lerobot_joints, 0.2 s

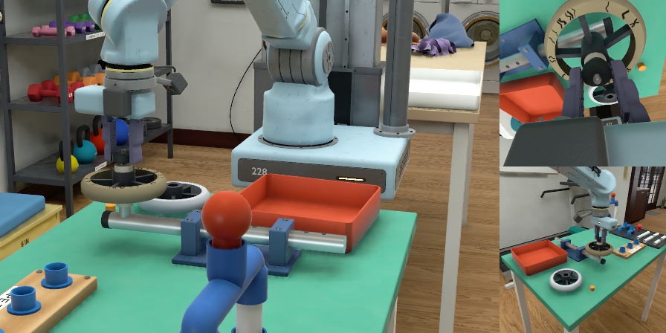R joints 7 49 -2 67 -20 76 -23, 692 -91 917, 0 0 -100, -14 -99 0, 28. Torso joints 462. Camera 1704 361 1198, -93 -26 -26, -27 96 1
{"j1.pos": 7.0, "j2.pos": 48.5, "j3.pos": -2.3, "j4.pos": 67.0, "j5.pos": -19.6, "j6.pos": 75.9, "j7.pos": -22.7, "grip.pos": 39, "t1.pos": 462.5}

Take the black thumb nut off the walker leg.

{"j1.pos": 10.7, "j2.pos": 47.5, "j3.pos": 4.6, "j4.pos": 69.4, "j5.pos": -24.7, "j6.pos": 74.5, "j7.pos": -47.2, "grip.pos": 0, "t1.pos": 462.4}
